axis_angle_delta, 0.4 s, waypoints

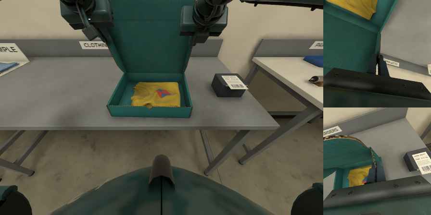R 549 -109 249, 75 -3 -66, -4 -100 -1, 2. L 558 194 259, 68 4 -74, -11 99 -5, 7. Base. Head 0 45. Camera 110 0 363, 71 0 -71, 0 -100 0

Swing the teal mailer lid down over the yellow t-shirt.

right position: -4.4 0.0 -4.8; rotation: 0.02 -1.00 0.02 18.5; gripper: 0.0
left position: -4.5 0.0 -4.3; rotation: -0.16 -0.99 -0.04 7.7; gripper: 0.8
base: 0.0 0.0 0.0
